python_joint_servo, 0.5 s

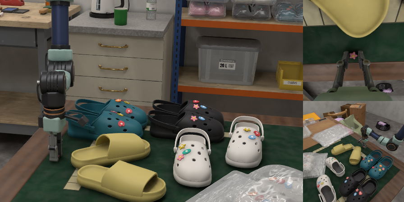R joints 76 6 102 0 -108 -76, 92 -364 19, 0 0 -100, 1 -100 0, 26. Torso joints 241. Camera 572 -1741 705, -13 94 -33, 99 14 3
arm.servo_j([1.325, 0.108, 1.776, 0.002, -1.884, -1.331])
arm.gripper.move(0.026)
torso.move(0.241)

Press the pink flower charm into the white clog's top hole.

arm.servo_j([1.326, 0.110, 1.781, 0.003, -1.890, -1.331])
